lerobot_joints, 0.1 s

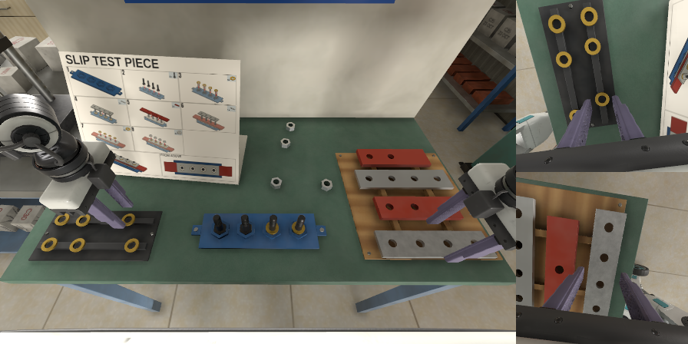R joints 112 90 -123 128 -97 81 -52, 315 -383 857, 0 0 -100, -100 0 0, 68. L joints 95 69 -108 120 -95 78 -39, 376 306 848, 0 0 -100, 100 -1 0, 40. Torso joints 344. Base. Head 0 53. Camera 144 0 1305, 61 0 -80, 0 -100 0
{"right_j1.pos": 111.5, "right_j2.pos": 90.0, "right_j3.pos": -122.6, "right_j4.pos": 127.7, "right_j5.pos": -96.9, "right_j6.pos": 81.0, "right_j7.pos": -51.5, "right_grip.pos": 53, "left_j1.pos": 94.7, "left_j2.pos": 69.0, "left_j3.pos": -107.6, "left_j4.pos": 120.4, "left_j5.pos": -95.3, "left_j6.pos": 77.8, "left_j7.pos": -38.7, "left_grip.pos": 31, "t1.pos": 343.5, "forward.pos": 0.0, "left.pos": 0.0, "turn_left.pos": 0.0, "pan.pos": 0.0, "tilt.pos": 52.7}

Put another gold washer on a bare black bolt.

{"right_j1.pos": 111.5, "right_j2.pos": 89.9, "right_j3.pos": -122.6, "right_j4.pos": 127.7, "right_j5.pos": -96.9, "right_j6.pos": 81.0, "right_j7.pos": -51.5, "right_grip.pos": 53, "left_j1.pos": 93.9, "left_j2.pos": 68.6, "left_j3.pos": -107.9, "left_j4.pos": 119.9, "left_j5.pos": -95.9, "left_j6.pos": 77.0, "left_j7.pos": -38.6, "left_grip.pos": 31, "t1.pos": 343.5, "forward.pos": 0.0, "left.pos": 0.0, "turn_left.pos": 0.0, "pan.pos": 0.0, "tilt.pos": 52.7}
